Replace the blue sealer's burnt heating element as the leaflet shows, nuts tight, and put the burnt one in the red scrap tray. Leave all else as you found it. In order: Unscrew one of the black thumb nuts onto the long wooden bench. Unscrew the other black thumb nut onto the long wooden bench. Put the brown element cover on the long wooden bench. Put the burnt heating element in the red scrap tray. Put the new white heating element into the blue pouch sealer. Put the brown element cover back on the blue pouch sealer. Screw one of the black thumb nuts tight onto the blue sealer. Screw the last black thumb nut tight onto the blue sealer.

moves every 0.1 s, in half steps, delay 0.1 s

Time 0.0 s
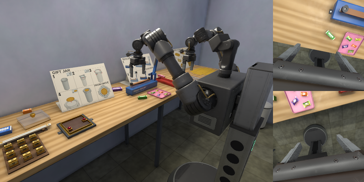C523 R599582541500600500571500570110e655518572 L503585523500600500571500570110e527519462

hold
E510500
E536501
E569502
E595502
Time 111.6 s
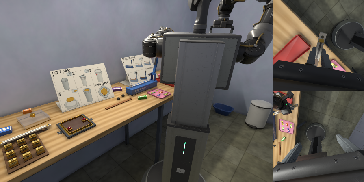C523 R643525530500600500596501471110e695460495 L611610587500600500478500403017e555517580

L496500502
hold
hold
hold
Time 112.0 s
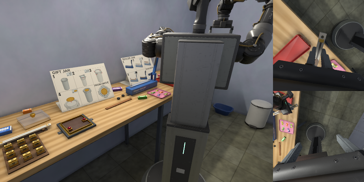C523 R642525530500600500596500472110e695460496 L610610587500600500479500402017e554517580

hold
hold
L495502510500506500500
L490504521500512500500
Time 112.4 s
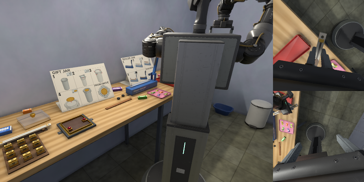C523 R642525530500600500596500472110e695460496 L610610587500600500479500402017e554517580

L483508535500518500500
L479510545500524500500
L474512554500530500500
L472514562500534500500
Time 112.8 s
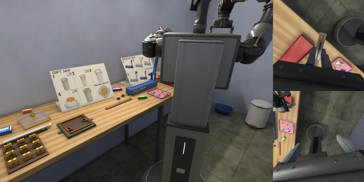C523 R642525530500600500596500472110e695460496 L607612595500600500465500406017e552518581

L469516568502536500500
L469516568502538500500
L469516568502538500500
L469516568500538500500
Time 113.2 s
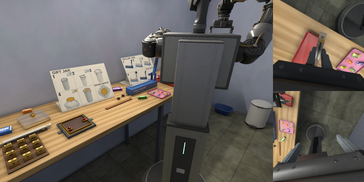C523 R642525530500600500596500472110e695460496 L601615608500600500443500418017e551519581

L474522560500536500500e508526501
L478528551502532500500e508538501
L483540535502522500500e506548502
L488548523
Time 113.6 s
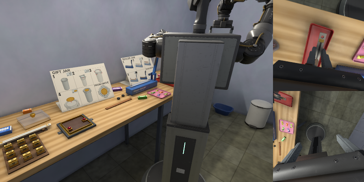C523 R642525530500600500596500472110e695460496 L596620619500600500425500433017e553526581

L493544512
L498534506
L500518502
hold
